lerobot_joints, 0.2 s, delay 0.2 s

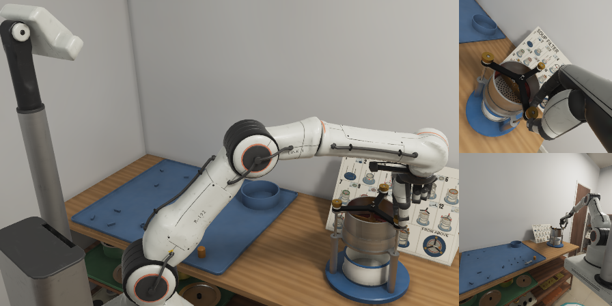R joints 33 35 69 16 77 -102, 697 -260 272, -1 0 -100, 83 56 0, 10, tips 15 43 177, 25 84 178, 9 63 99, -14 59 88, -31 58 79. Torso joints 519. Base. Camera -442 -795 1036, 63 65 -42, 71 -71 -4
{"j1.pos": 33.2, "j2.pos": 35.3, "j3.pos": 68.6, "j4.pos": 15.6, "j5.pos": 77.5, "j6.pos": -101.6, "grip.pos": 7, "thumb_x.pos": 15.2, "thumb_y.pos": 42.8, "thumb_z.pos": 176.6, "index_x.pos": 24.7, "index_y.pos": 84.5, "index_z.pos": 177.9, "middle_x.pos": 9.3, "middle_y.pos": 63.2, "middle_z.pos": 98.7, "ring_x.pos": -14.4, "ring_y.pos": 59.1, "ring_z.pos": 87.8, "little_x.pos": -31.2, "little_y.pos": 57.6, "little_z.pos": 79.3, "t1.pos": 518.7, "forward.pos": 0.0, "left.pos": 0.0, "turn_left.pos": 0.0}

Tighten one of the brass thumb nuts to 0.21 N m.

{"j1.pos": 33.2, "j2.pos": 35.1, "j3.pos": 68.7, "j4.pos": 15.6, "j5.pos": 77.2, "j6.pos": -101.3, "grip.pos": 11, "thumb_x.pos": 21.5, "thumb_y.pos": 38.0, "thumb_z.pos": 176.6, "index_x.pos": 22.4, "index_y.pos": 89.1, "index_z.pos": 177.8, "middle_x.pos": 9.3, "middle_y.pos": 63.1, "middle_z.pos": 98.7, "ring_x.pos": -14.5, "ring_y.pos": 59.0, "ring_z.pos": 87.1, "little_x.pos": -30.8, "little_y.pos": 57.7, "little_z.pos": 79.3, "t1.pos": 518.7, "forward.pos": 0.0, "left.pos": -0.2, "turn_left.pos": 0.0}
